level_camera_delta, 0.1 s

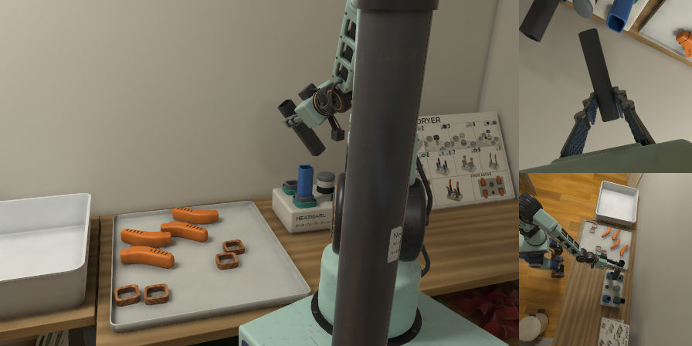R 98 281 1166, -30 39 87, -68 55 -48, 35. Base. Camera 608, 0 35 94, 100 -1 0

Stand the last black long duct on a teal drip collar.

R503499518500508517465 B500500500
